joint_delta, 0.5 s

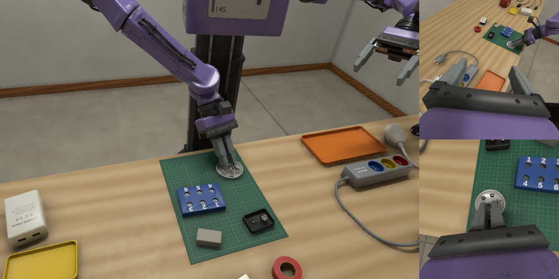R joints 99 36 49 109 23 42 74, 551 -92 25, 58 28 -77, 43 -90 0, 13. L joints 150 94 33 119 -47 -52 150, 504 270 255, 50 -66 -56, -83 -55 -8, 94. Torso joints 749. Camera 1085 -268 543, -76 17 -63, 15 98 9

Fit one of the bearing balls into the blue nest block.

R536507495508548491473494
